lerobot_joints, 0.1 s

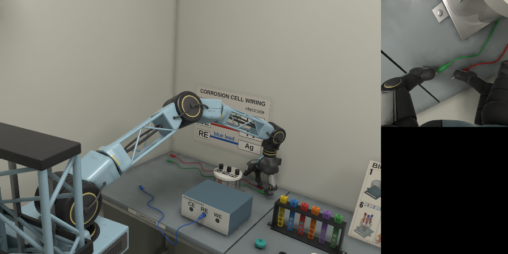R joints 10 66 -33 54 38 67 -84, 897 -345 824, 6 6 -100, 72 69 9, 40, tips 0 -33 157, 30 125 157, 0 30 160, -30 125 157. Torso joints 433. Base. Camera -601 -666 1597, 86 40 -31, 44 -90 5
{"j1.pos": 10.1, "j2.pos": 66.2, "j3.pos": -32.8, "j4.pos": 53.8, "j5.pos": 37.7, "j6.pos": 66.7, "j7.pos": -84.3, "grip.pos": 26, "thumb_x.pos": 0.0, "thumb_y.pos": -32.6, "thumb_z.pos": 157.5, "index_x.pos": 30.3, "index_y.pos": 124.6, "index_z.pos": 157.1, "middle_x.pos": 0.0, "middle_y.pos": 30.3, "middle_z.pos": 160.3, "ring_x.pos": -30.3, "ring_y.pos": 124.6, "ring_z.pos": 157.0, "t1.pos": 433.4, "forward.pos": 0.0, "left.pos": 0.0, "turn_left.pos": 0.0}

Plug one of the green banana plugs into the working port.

{"j1.pos": 10.3, "j2.pos": 66.7, "j3.pos": -32.3, "j4.pos": 54.0, "j5.pos": 38.0, "j6.pos": 65.9, "j7.pos": -84.6, "grip.pos": 26, "thumb_x.pos": 0.0, "thumb_y.pos": -33.2, "thumb_z.pos": 157.6, "index_x.pos": 30.3, "index_y.pos": 124.7, "index_z.pos": 156.7, "middle_x.pos": 0.0, "middle_y.pos": 30.5, "middle_z.pos": 160.2, "ring_x.pos": -30.3, "ring_y.pos": 124.8, "ring_z.pos": 156.7, "t1.pos": 433.4, "forward.pos": 0.1, "left.pos": 0.0, "turn_left.pos": 0.0}
